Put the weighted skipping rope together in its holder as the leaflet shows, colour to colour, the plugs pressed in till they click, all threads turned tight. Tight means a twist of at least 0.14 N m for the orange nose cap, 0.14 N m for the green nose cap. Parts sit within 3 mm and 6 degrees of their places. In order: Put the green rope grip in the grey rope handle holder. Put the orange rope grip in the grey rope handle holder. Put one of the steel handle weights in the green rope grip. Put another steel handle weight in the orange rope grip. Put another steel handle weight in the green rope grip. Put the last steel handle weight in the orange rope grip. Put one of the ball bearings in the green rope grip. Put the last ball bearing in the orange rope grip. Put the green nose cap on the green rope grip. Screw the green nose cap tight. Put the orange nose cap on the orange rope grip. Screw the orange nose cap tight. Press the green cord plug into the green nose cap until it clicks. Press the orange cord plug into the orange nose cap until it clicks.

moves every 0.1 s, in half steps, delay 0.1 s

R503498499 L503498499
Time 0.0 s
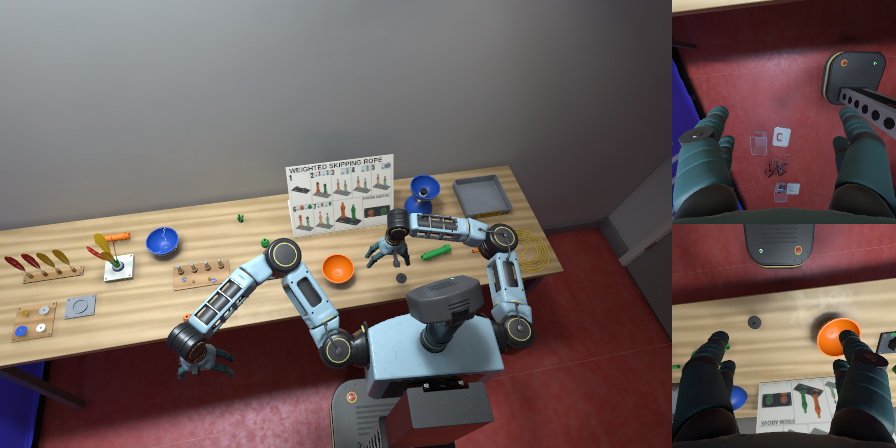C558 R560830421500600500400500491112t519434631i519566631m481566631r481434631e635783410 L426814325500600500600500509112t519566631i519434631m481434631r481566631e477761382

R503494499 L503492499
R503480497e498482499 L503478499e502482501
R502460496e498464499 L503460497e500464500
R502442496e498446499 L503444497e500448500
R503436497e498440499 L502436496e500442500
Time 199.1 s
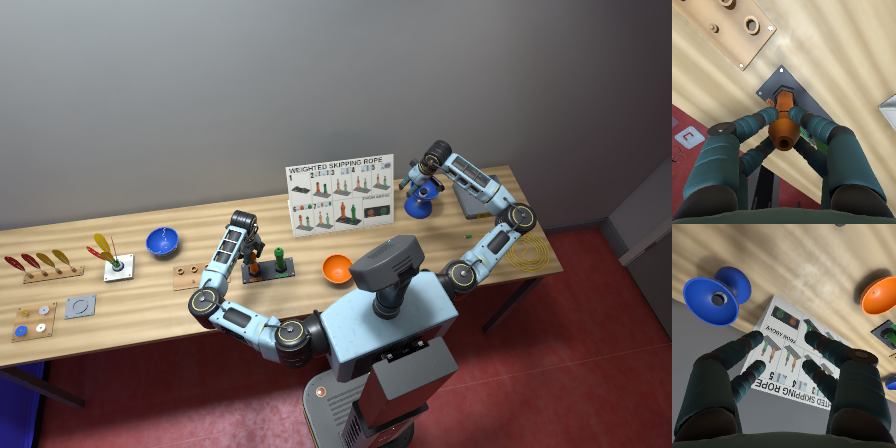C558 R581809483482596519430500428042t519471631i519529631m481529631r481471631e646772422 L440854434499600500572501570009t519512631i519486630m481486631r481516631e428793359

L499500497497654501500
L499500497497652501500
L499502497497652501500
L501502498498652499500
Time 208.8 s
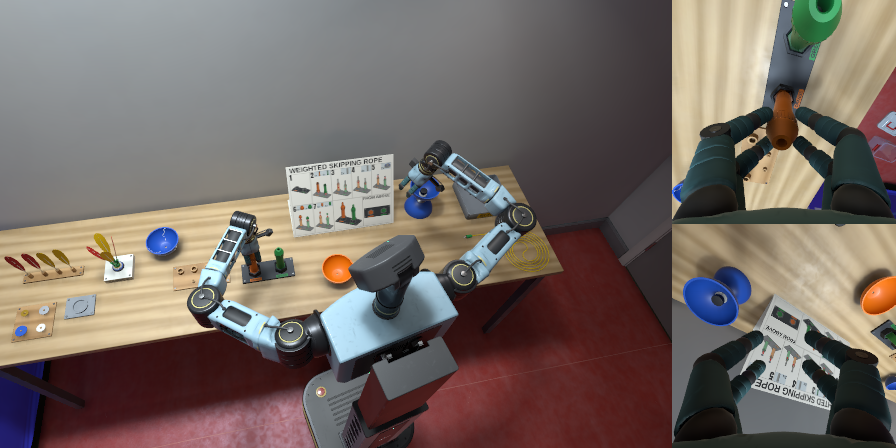C558 R581809483482596519430500428042t519471631i519529631m481529631r481471631e646772422 L440855434499600501559501419027t519522630i519479630m481480630r481521631e427791359

L501500498503332499500
L499500497503330499500
L501500498503330499500
L501498498503330499500
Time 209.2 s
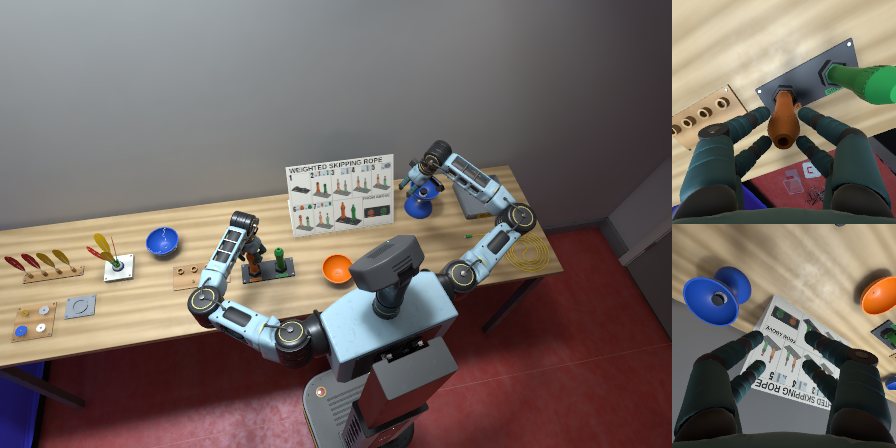C558 R581809483482597519430500428042t519471631i519529631m481529631r481471631e646772422 L440855434499600501600501493028t518522631i519478631m481478631r481522631e428792359

L502498496503330499500
L501498498503330499500
L499498497503330499500
L499500497503330499500
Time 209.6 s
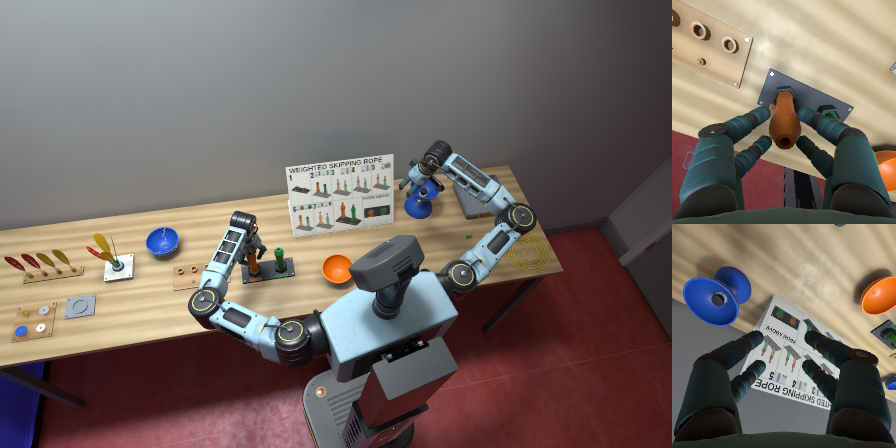C558 R581809483482597519430500428042t519471631i519529631m481529631r481471631e646772422 L440855434499600501576500566028t518522631i519478631m481478631r481522631e428793359

L499500497503330499500
L501500498503330499500
L501500498503330499500
L501500498503330499500
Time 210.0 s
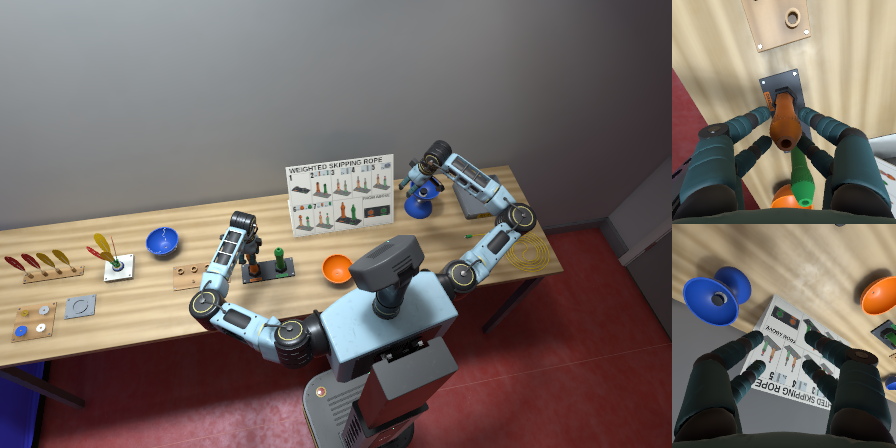C558 R581809483482597519430500428042t519471631i519529631m481529631r481471631e646772422 L440855434499600501497499600028t518522631i519478631m481478631r481522631e428795358

L501498498503330499500
L499498497503330499500
L499498497503330499500
L499498497503330497500
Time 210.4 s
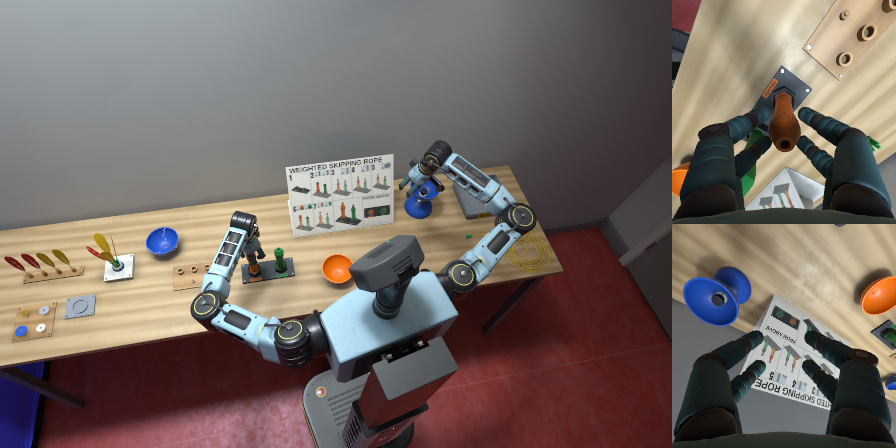C558 R581809483482597519430500428042t519471631i519529631m481529631r481471631e646772422 L440855434498600501420498560028t518522631i519478631m481478631r481522631e429797358

L502500496503330497500e504508502
L501500498503330497500
L502500496501330498500
L501500498501338498500
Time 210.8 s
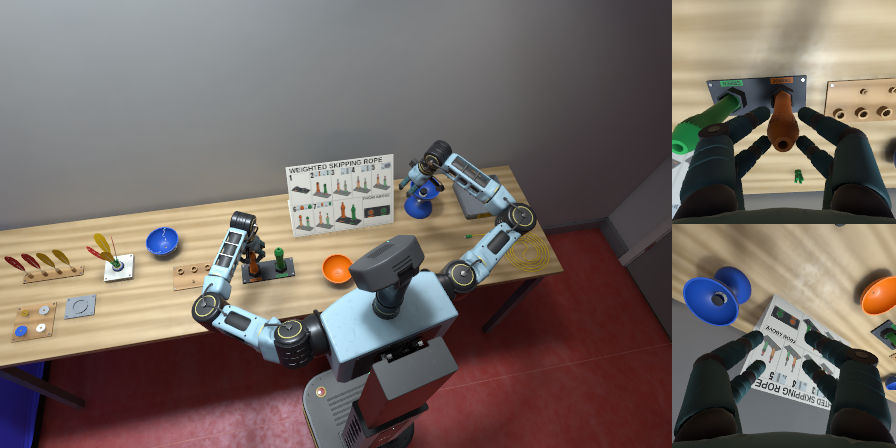C558 R581809483482597519430500428042t519471631i519529631m481529631r481471631e646772422 L440855434499600501403499476028t518522631i519478631m481478631r481522631e429799358

L501498498501380498500
L499498497503428499500
hold
hold
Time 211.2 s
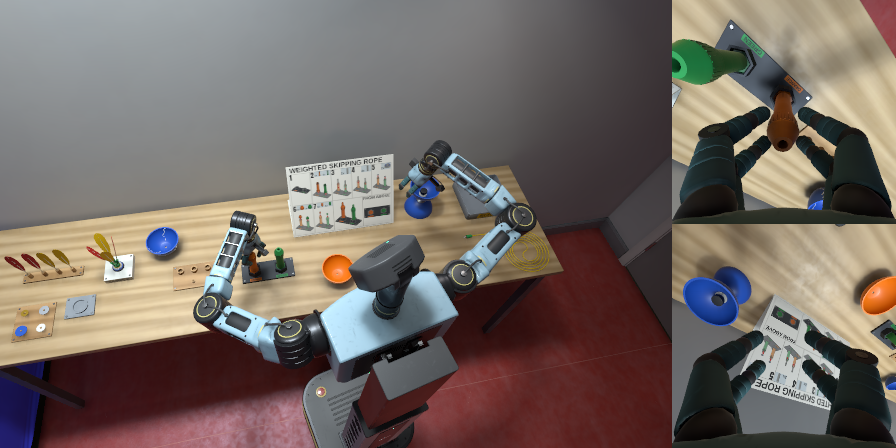C558 R581809483482597519430500428042t519471631i519529631m481529631r481471631e646772422 L440855434499600500442500419028t518522631i519478631m481478631r481522631e430801358

L499500497500496500500
L501500498
hold
hold
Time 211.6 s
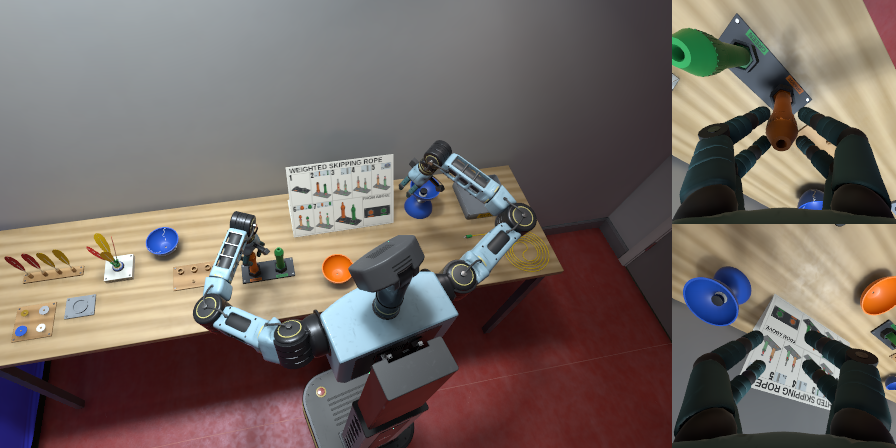C558 R581809483482596519430500428042t519471631i519529631m481529631r481471631e646772422 L440855434499600501446500416028t518522631i519478631m481478631r481522631e430801358

L501498498500504500500t500496500i500505500m500504500r500495500
L499498497500508500500
L499498497500510500500t500496500i500505500m500504500r500495500
L499500497500512500500t500496500i500504500m500504500r500496500
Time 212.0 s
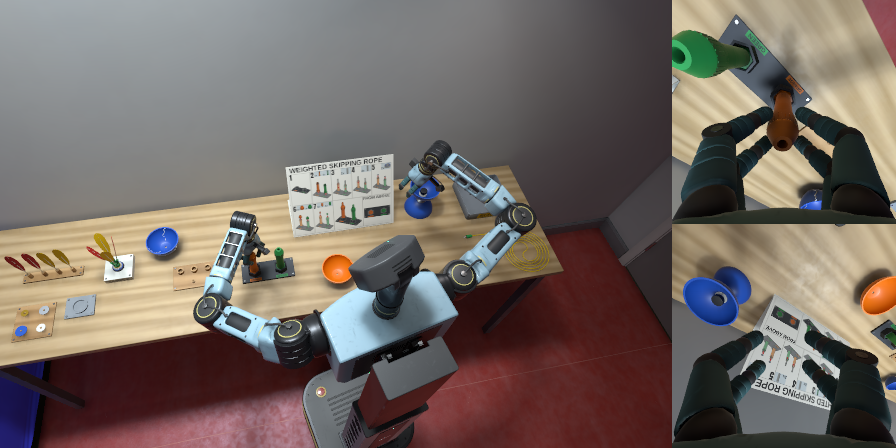C558 R581809483482596519430500428042t519471631i519529631m481529631r481471631e646772422 L440855434499600501444500417020t518518631i519482631m481482631r481518631e430801358

L499500497500514500500t500499500i500503499m500502500r500497499
L502500496500520500500t500492497i500513495m500512496r500487495
L502498496500536500500t500485494i500523489m500523490r500477489
L502498496500558500500t500480491i500529484m500529484r500471484
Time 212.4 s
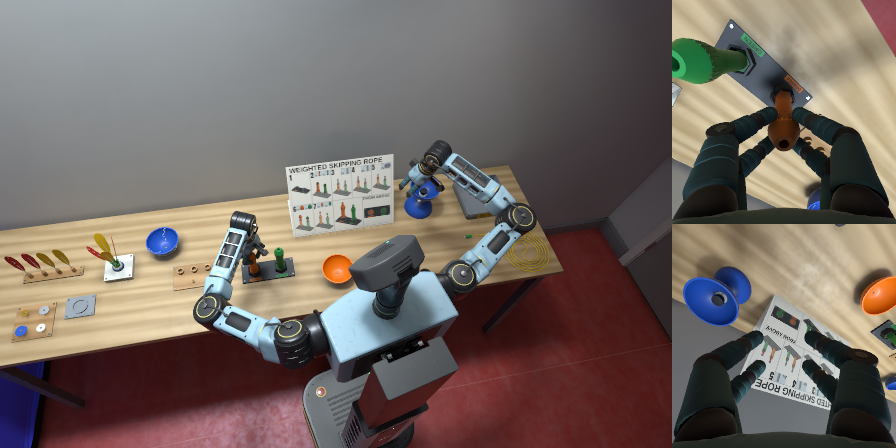C558 R581809483482597519430500428042t519471631i519529631m481529631r481471631e646772422 L440855434499600501438500422011t518514630i519487630m481486630r481513630e430800358

L499498497499594502500t500484492m500525486
L499498497499626502500t500487494i500522488m500521489r500477488
L499496497499650502500t499491495i500519490m500517491r500481490
L501496498497662501500t499493497i500516492m500515493r500483492
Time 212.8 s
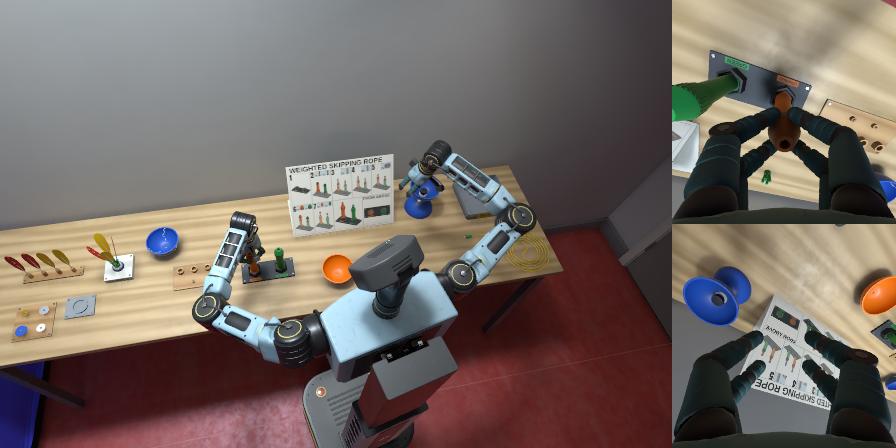C558 R581809483482597519430500428042t519471631i519529631m481529631r481471631e646772422 L440855434499600501409499459005t519510628i519489629m481490629r481511629e430799358

L501498498497668501500t499494497i500515493m500513494r500485493
L501498498497668501500i500514493m500512494
L500498496497670501500t499494498i500513494m500512495r500486494
L500498496499670502500
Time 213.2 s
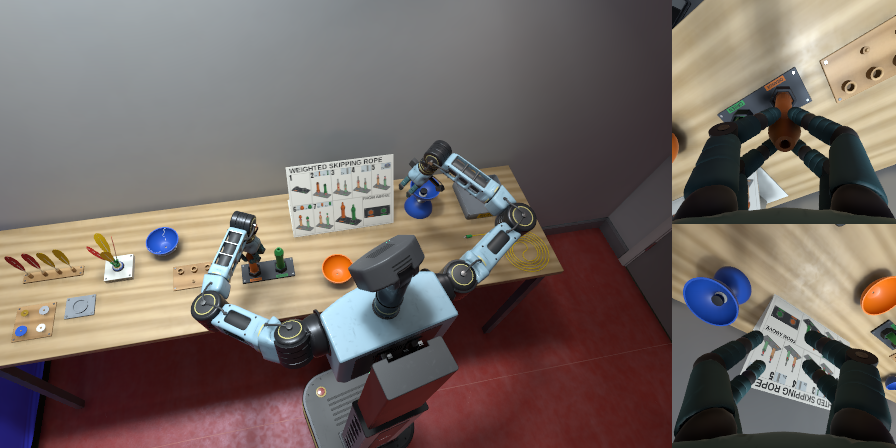C558 R581809483482597519430500428042t519471631i519529631m481529631r481471631e646772422 L440855434499600501415499553006t519511629i519489629m481489629r481511630e429797358

L499498497499670502500m500512494r500485493
L499498497499670502500
L499498497497670503500t499494498i500512495m500511495r500487494
L499498497498670504500t499495498i500511495m500510496
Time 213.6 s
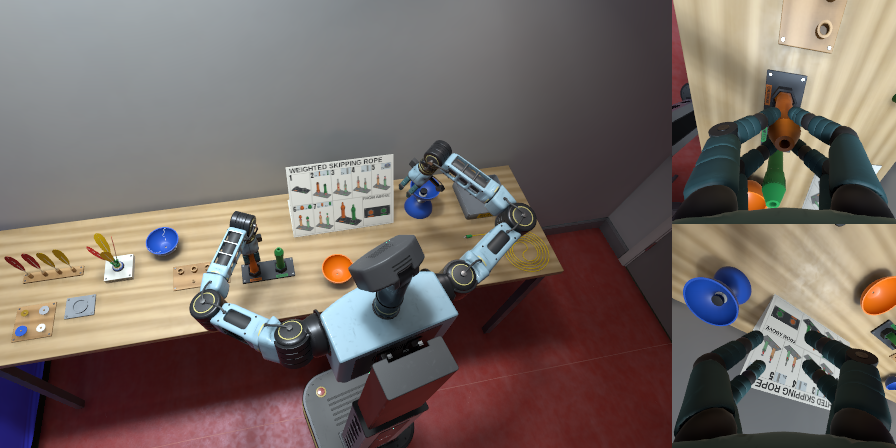C558 R581809483482597519430500428042t519471631i519529631m481529631r481471631e646772422 L440855434499600501488499599007t519511629i519489629m481489629r481511630e428795358

L499498497498670504500m500509496r500488495
L500498496499670502500t500496498i500510495r500489495
L500498496497670501500i500510496m500508497r500490496
L502498496497670501500i500509496
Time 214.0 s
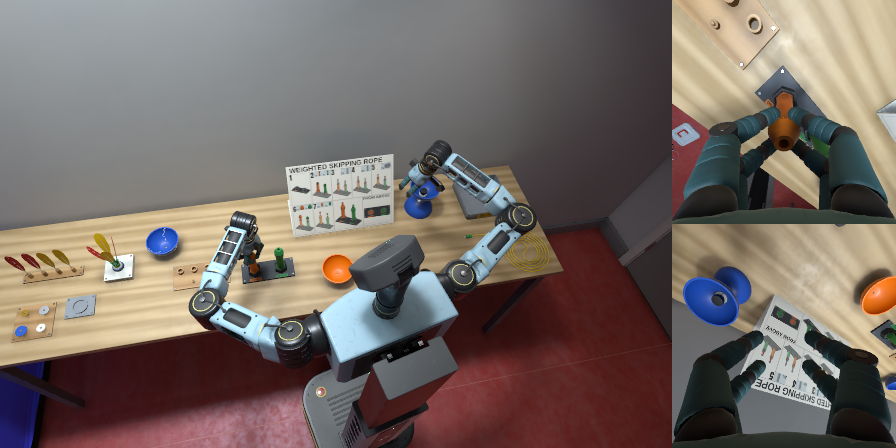C558 R581809483482597519430500428042t519471631i519529631m481529631r481471631e646772422 L440855434499600501570500572007t519512629i519489630m481489629r481511630e428794358

L501498498497670501500i500510495m500508496
L501498498499670502500m500509496r500489495
L499498497499670502500i500511495
L499498497499670502500t499495498i500512495m500510495r500487494
